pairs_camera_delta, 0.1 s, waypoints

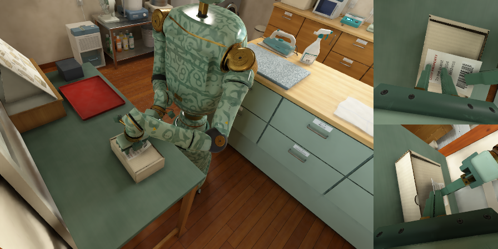R -178 65 883, -34 88 -33, -25 -43 -87, 0. L -230 103 848, -30 54 79, 75 -38 55, 24. Base. Camera 785, 12 -70 -71

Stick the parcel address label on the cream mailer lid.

R: position x=+0 y=+0 z=+0 grip=-1 | L: position x=-1 y=+5 z=+5 rotation rx=-0.1 ry=-0.1 rz=+0.1 grip=-1 | base forward=+0 left=+0 turn_left=+0.0
